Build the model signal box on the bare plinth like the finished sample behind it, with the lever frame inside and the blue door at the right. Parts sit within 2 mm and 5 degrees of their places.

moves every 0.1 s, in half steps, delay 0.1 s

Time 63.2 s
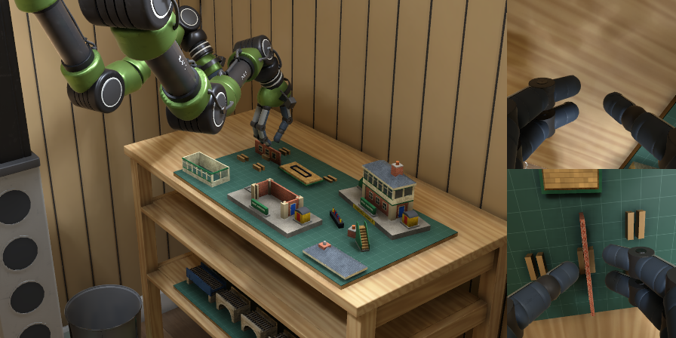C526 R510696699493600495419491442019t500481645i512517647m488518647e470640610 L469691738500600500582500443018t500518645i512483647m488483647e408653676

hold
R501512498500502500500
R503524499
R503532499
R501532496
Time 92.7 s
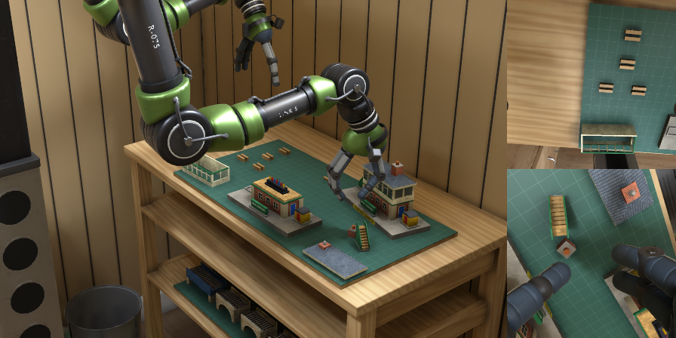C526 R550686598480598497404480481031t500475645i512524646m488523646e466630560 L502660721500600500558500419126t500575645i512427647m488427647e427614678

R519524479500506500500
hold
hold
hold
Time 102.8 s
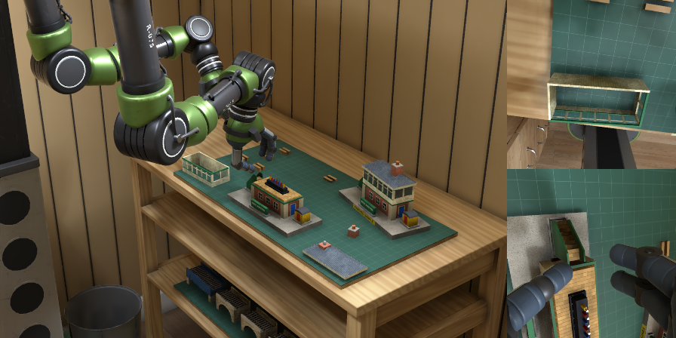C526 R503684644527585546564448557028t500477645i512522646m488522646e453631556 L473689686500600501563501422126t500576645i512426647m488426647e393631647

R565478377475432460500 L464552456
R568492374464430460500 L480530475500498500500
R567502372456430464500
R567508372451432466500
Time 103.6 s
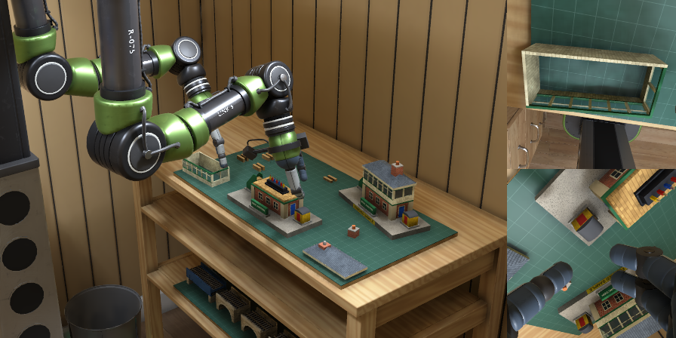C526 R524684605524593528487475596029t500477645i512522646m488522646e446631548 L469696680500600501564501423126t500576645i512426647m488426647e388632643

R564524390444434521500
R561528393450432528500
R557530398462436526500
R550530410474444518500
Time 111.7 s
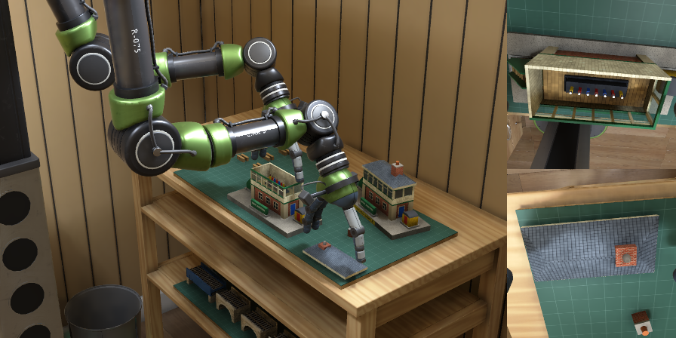C526 R537698580500600501440499580126t500426645i512574646m488574646e452632553 L513682641499600500558501419126t500575645i512427646m488427646e418626645

L548494618
L551512623
L551522623
R498498499 L549530622
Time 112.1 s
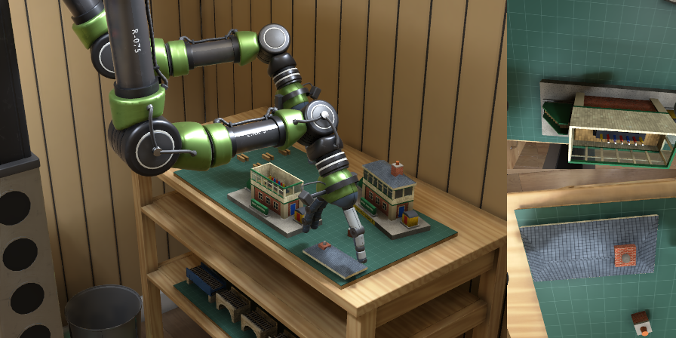C526 R538698580500600501440499580126t500425645i512574646m488574646e452632553 L522683659500600500558500418126t500575645i512427646m488427647e428621653

L547534617
L541538604
L534538588
L521526557
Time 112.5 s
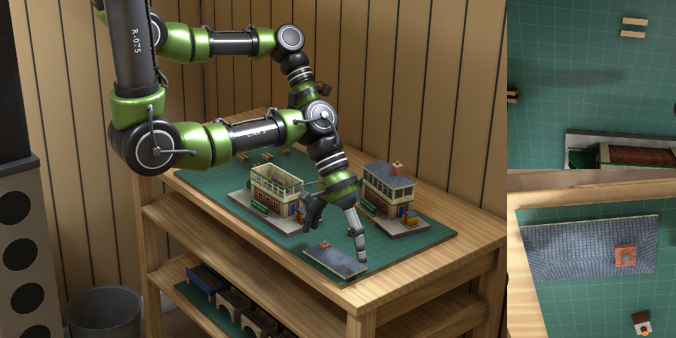C526 R538698580500600501440499580126t500425645i512574646m488574646e452632553 L530689677500600499558500418126t500574645i512427646m488427647e441611662

L509514531
hold
hold
L496498499
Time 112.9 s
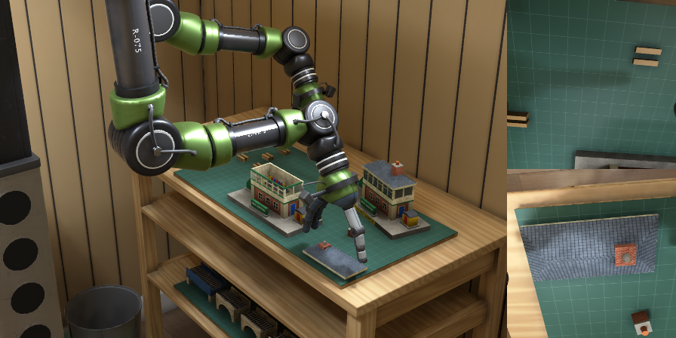C526 R538698580500600501440499580126t500425645i512574646m488574646e451632553 L531691681500600500558500419126t500574645i512427646m488427647e444607665

hold
R498502499
R497516501
R497532501
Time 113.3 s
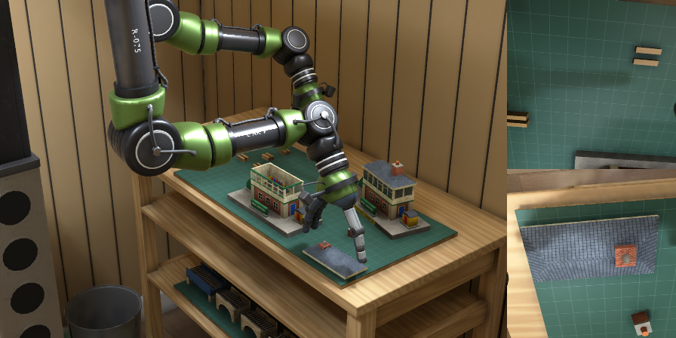C526 R538699580500600501440499580126t500425645i512574646m488574646e452632553 L531691681500600500558500419126t500574645i512427646m488427647e444607665

R497542501500502500500
R497546501
R498538499
R498528499500500500500
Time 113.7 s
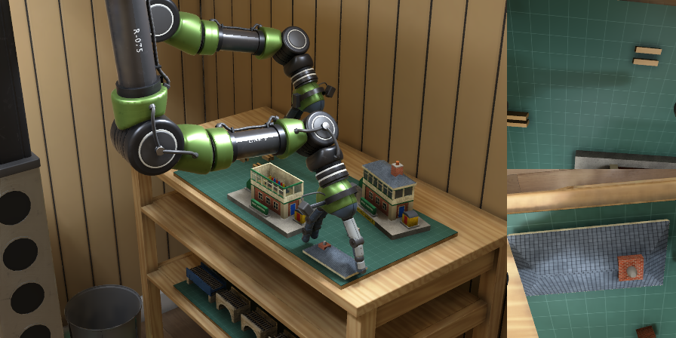C526 R538706580500600501441499581126t500425645i512574646m488574646e453632554 L531691680500600500558500418126t500574645i512427646m488427647e444607665

hold
hold
hold
hold
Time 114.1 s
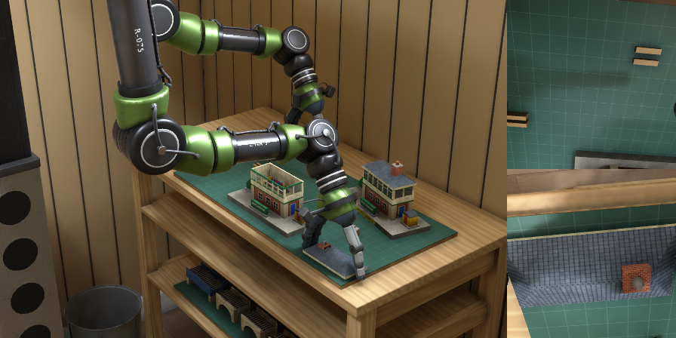C526 R538708580499600501441499581126t500425645i512574646m488574646e453632554 L531691680500600500558500418126t500574645i512427646m488427647e444607665

Rt500505500i500495500m500495500
Rt500506500i500494500m500494500
Rt500505500i500495500m500495500
Rt500502501i500499501m500499501
Rt500505503i500496502m500496502
Rt500508503i500494502m500494502
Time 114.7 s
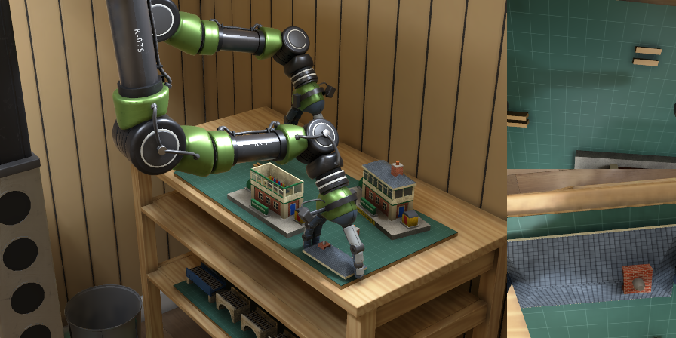C526 R538708580499600501441499581124t500429645i512570647m488570647e453632554 L531691680500600500558500418126t500574645i512427646m488427647e444607665

R496496500t500507502m500494502
R495476502500506500500t500507502
R493454508500514500500
R488442521501536498500
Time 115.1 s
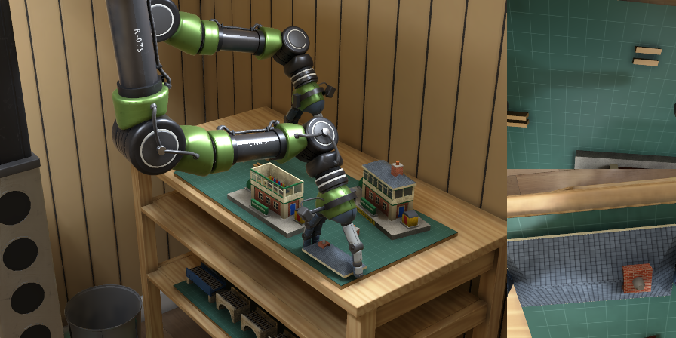C526 R537705581500600501443499582122t500430646i512570647m488570647e453632554 L531691680500600500558500418126t500574645i512427646m488427647e444607665

R480442535504558495500
R474448544512572485500
R473454547518578475500
R470460544528576468500
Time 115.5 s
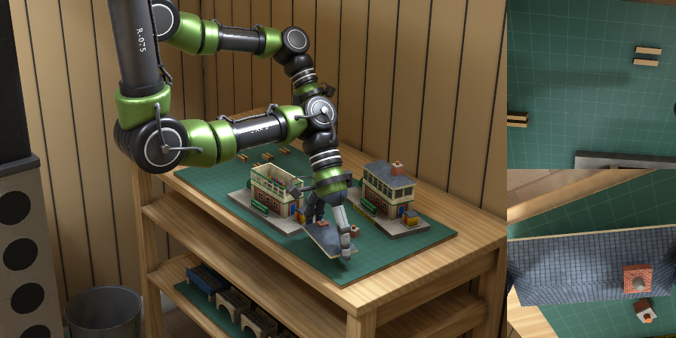C526 R534697587507600505474497596122t500430646i512570647m488570647e453632554 L531691681500600500558500418126t500574645i512427646m488427647e444607665

R471462542535574466500
R469464540541574467500
R471464540548574471500
R472466543551574479500
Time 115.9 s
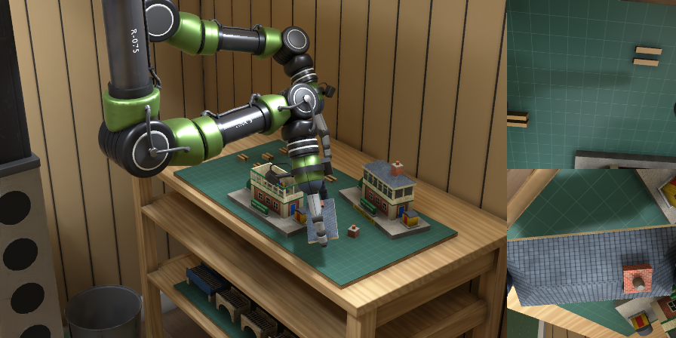C526 R531691594530594517512479597122t500430646i512569647m488570647e447632550 L531691680500600500558500418126t500574645i512427646m488427647e444607665

R472466545554574489500
R471466547554574500500
R472466549554572510500
R472466549550572520500
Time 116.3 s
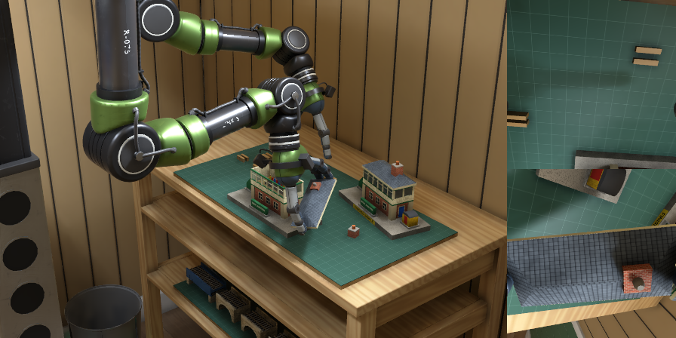C526 R527686602543586528546452575122t500430646i512569647m488570647e442631546 L531691680500600500558500418126t500574645i512427646m488427647e444607665

R472464549550572526500
R471466551548572532500
R473470552544572535500
R473478552540572539500
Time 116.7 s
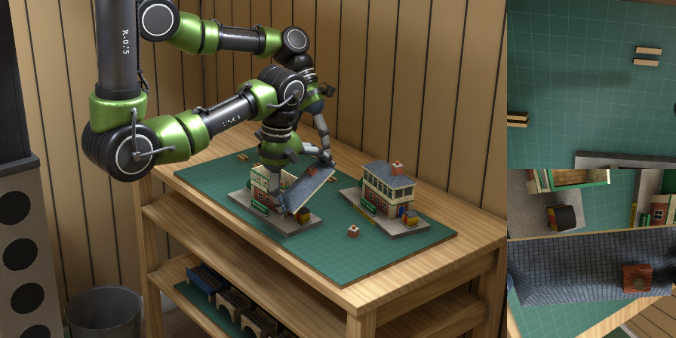C526 R523681610543584534576446536122t500430646i512569647m488570647e443631547 L531691680500600500558500418126t500574645i512427646m488427647e444607665

R473488552536574544500
R473494552527574547500
R473498552518572552500
R476500551507572554500
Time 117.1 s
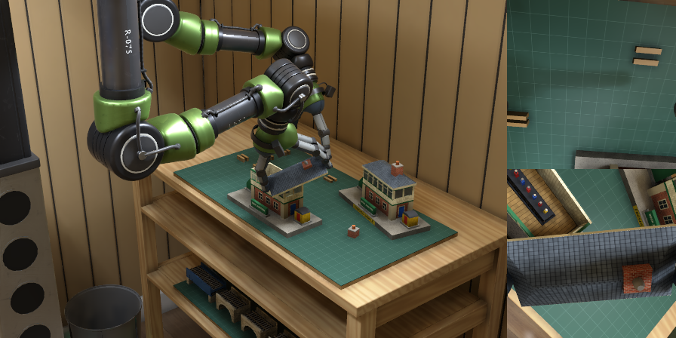C526 R519680619535588532593465493122t500430646i512569647m488570647e446631549 L531691680500600500558500418126t500574645i512427646m488427647e444607665

R477502549497572557500
R478504550487572555500
R477506549480572552500
R477506549475574546500
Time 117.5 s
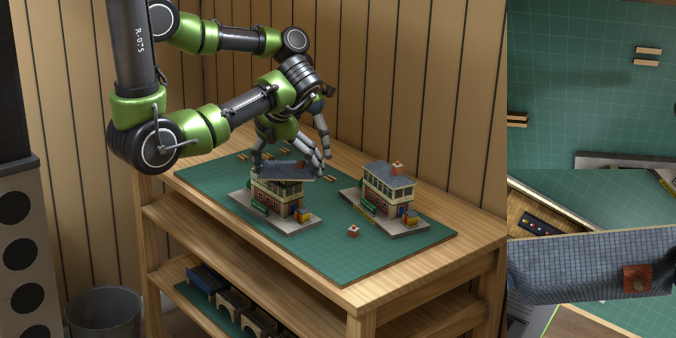C526 R516681626518597518590491457122t500430646i512569647m488570647e454631555 L531691680500600500558500418126t500574645i512427646m488427647e444607665

R477508547473574541500
R476512544478572530500
R478518541486566520500
R483516528492546510500
